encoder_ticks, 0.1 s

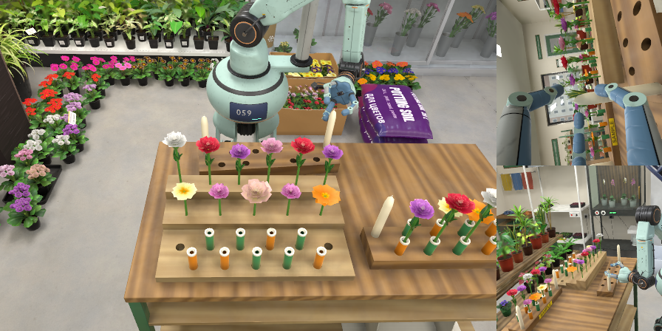R joints -70 42 129 -85 92 31, 330 246 177, 91 -42 -8, 20 58 -79, 54, tips 0 -35 146, 31 18 147, -31 17 146. Torso joints 305. Base. Camera 1262 -60 820, -73 4 -69, 3 100 3
1250,2530,3511,1077,3090,2397,54,0,-35,146,31,18,147,-31,17,146,305,0,0,2048

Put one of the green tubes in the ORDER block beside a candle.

1269,2415,3538,1067,3043,2321,41,0,-25,146,27,15,147,-22,12,146,305,0,0,2048
